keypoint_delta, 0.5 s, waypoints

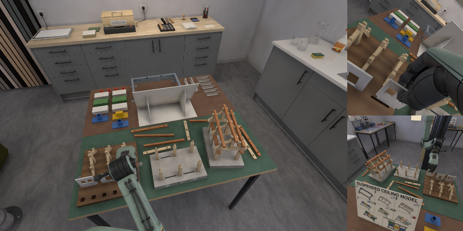R -223 752 399, -1 100 5, -23 -5 97, 0, tips 20 46 148, 31 65 150, 8 65 149, -13 49 72. Base. Head 44 45. Camera 863, 0 71 70, 100 0 0

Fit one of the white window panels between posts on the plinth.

R601470550497500504499500496t502513495i499494498m499494497r500502495 B500500499
